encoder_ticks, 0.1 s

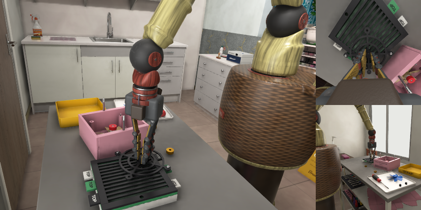R joints -32 24 50 74 0 31 -36, 519 305 63, 0 0 -100, 93 -37 0, 15. Torso joints 368. Camera 510 848 434, -4 -93 -37, -100 2 7
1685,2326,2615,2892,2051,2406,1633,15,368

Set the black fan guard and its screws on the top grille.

1685,2325,2615,2893,2051,2405,1634,27,368
